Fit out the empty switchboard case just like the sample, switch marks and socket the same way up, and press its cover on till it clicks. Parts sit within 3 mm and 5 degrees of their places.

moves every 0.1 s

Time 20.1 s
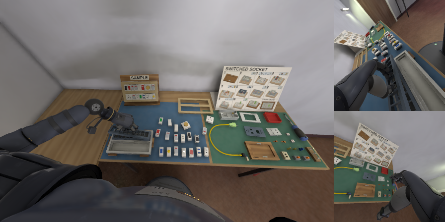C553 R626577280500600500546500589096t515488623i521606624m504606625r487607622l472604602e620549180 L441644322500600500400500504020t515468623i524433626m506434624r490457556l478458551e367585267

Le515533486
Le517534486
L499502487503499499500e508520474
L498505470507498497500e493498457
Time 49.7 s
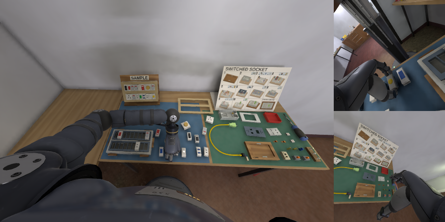C553 R626577280500600500546500589096t515488623i521606624m504606625r487607622l472604602e620549180 L497657297500600500500500600047t515484624i524423626m507423626r490460565l479461559e424601313

Lt501491499i500504500m500504499r500500497l501500497
Lm500505499r500500497l501500497
Lr500500497
Lr500500497l500500498
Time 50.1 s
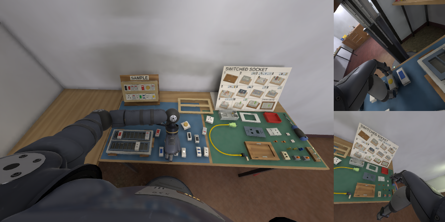C553 R626577280500600500546500589096t515488623i521606624m504606625r487607622l472604602e620549180 L497657297500600500500500600045t515484624i524423626m507423625r490460562l479461555e424601313

L499493500
L499481500r500499498l500499498
L492469502t500493499i500504499m500504499
L480461505r500499498
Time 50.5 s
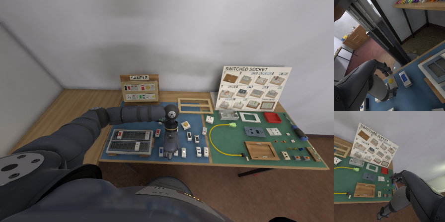C553 R626577280500600500546500589096t515488623i521606624m504606625r487607622l472604602e620549180 L494648298501600500500500600041t515481624i524425625m507425625r490459559l479460553e422599314

L464466508500501500500m500505499r499499499l500499499
L451480510500502500500r499499499
L445493511499502501500
L447500510499502501500e456482486
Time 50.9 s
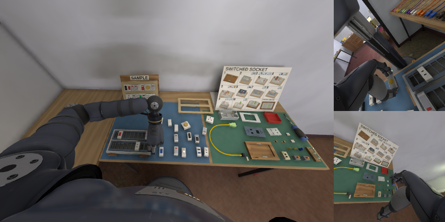C553 R626577280500600500546500589096t515488623i521606624m504606625r487607622l472604602e620549180 L474640302500600500502500600041t515481624i524426625m507425625r490458558l478459552e405591312

L458506508
L473512505500501500500
L487513502
L496508501
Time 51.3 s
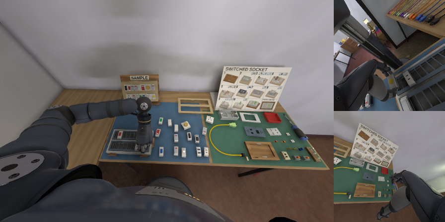C553 R626577280500600500546500589096t515488623i521606624m504606625r487607622l472604602e620549180 L464644304501600500504500600041t515481624i524426625m507425625r490458558l478459552e395588307

L499504501
hold
hold
hold
L501505500499500499500
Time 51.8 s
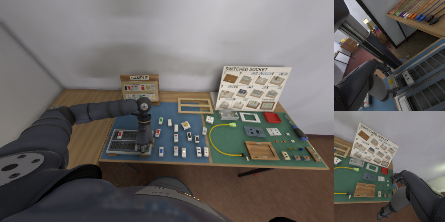C553 R626577280500600500546500589096t515488623i521606624m504606625r487607622l472604602e620549180 L464645304500600500504500600041t515481624i524426625m507425625r490458558l478459552e395588307

L501511500498500499500
L501512500498500499500
L500510500
L500510500
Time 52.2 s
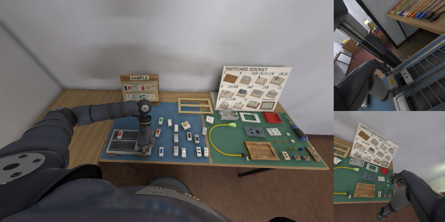C553 R626577280500600500546500589096t515488623i521606624m504606625r487607622l472604602e620549180 L464649304502600497504502600041t515481624i524426625m507425625r490458558l478459552e395590306

L500510500
L500507500
hold
hold
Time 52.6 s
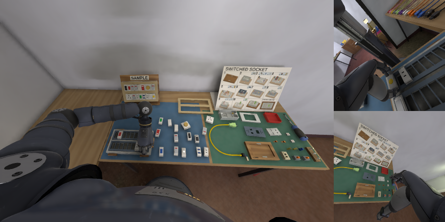C553 R626577280500600500546500589096t515488623i521606624m504606625r487607622l472604602e620549180 L464653304502600497504502600041t515481624i524426625m507426625r490458558l478459552e396591306

hold
L500503500t500496500i500501500m500502500
L500507500t499500500i500501500m500501500
Lt500502500i500498500m500498500
L500499500t500503500i500497500m500497500
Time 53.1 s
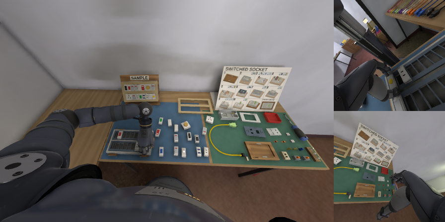C553 R626577280500600500546500589096t515488623i521606624m504606625r487607622l472604602e620549180 L464654304502600498504502600043t515483624i524425625m507425625r490458558l478459552e396592306

L501486501501498500500t500504500i500496500m500496500
L505474501502495500500i500496500m500496500
L517475505502484500500t500503500i500497500r500501504l500501502
L529485508501473500500l501503503
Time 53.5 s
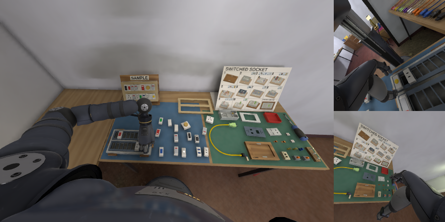C553 R626577280500600500546500589096t515488623i521606624m504606625r487607622l472604602e620549180 L468646305502600500493500600051t515486624i524420625m507420625r490459559l478459553e395589307

L536493510500467500500l500501505
L537498511500466500500r500500502l500500504e507505502
L536500511500466500500m499499500r500500502
L536500510500466500500r500500502l501500502
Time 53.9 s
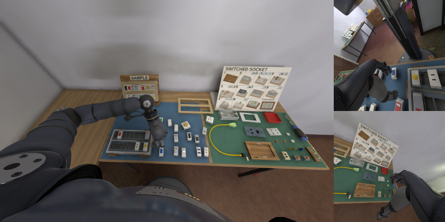C553 R626577280500600500546500589096t515488623i521606624m504606625r487607622l472604602e620549180 L483644309501600501447500585053t515487624i524420625m507420625r490459563l478461558e398592307

L536500510500466500500i500499500r500500502
L537500511500466499500r500500502
L537500511500466499500r500500502l500500501
L537500510500466500500
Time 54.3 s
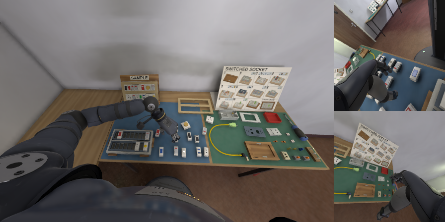C553 R626577280500600500546500589096t515488623i521606624m504606625r487607622l472604602e620549180 L498644314500600500413500549053t515487624i524419625m506419625r490460565l479461559e403596307

L537500510501466500500
L537501510501466500500
L536501510501466500500
L536500510501466500500
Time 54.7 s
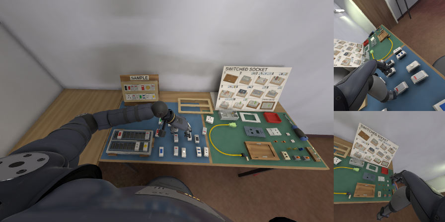C553 R626577280500600500546500589096t515488623i521606624m504606625r487607622l472604602e620549180 L514644318499600500400499501053t515487624i524419625m506419625r490459566l479461560e412602308

L537500510501466499500
L537500511501466499500
L537500511500466500500
L537500511500465501500
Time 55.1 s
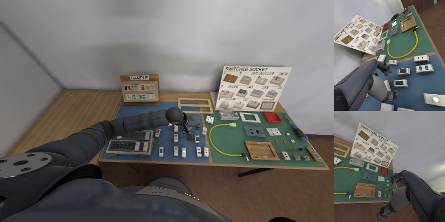C553 R626577280500600500546500589096t515488623i521606624m504606625r487607622l472604602e620549180 L530644323500600499412500453053t515487624i524419625m506419625r490459566l479461560e429611305

L536501511501465501500
L536500511501466500500
L535500510501467500500
L532501509501469501500e553494494
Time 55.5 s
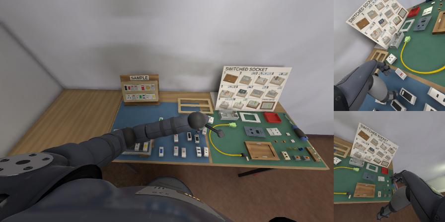C553 R626577280500600500546500589096t515488623i521606624m504606625r487607622l472604602e620549180 L545644327501600499445499417053t515487624i524419625m506419625r490459566l479461560e452616299

L526503507501475501500e541487502
L519505506501482500500e528487504
L509504503501491500500e515493502
Le505497501
